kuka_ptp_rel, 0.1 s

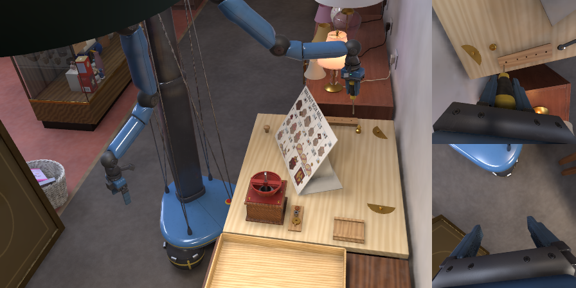R joints 78 -10 72 0 -62 0, 132 -449 726, 0 0 -100, 98 22 0, 94. L joints 50 38 54 1 -87 57, 464 667 985, 7 7 -100, -95 -29 -9, 30. Torso joints 831. Base. Camera 1663 -729 2111, -70 37 -61, 53 84 -10

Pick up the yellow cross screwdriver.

L: PTP_REL {A1 -0.22, A2 -2.41, A3 7.73, A4 0.09, A5 -1.89, A6 0.24}
L: GRIP(0.0)
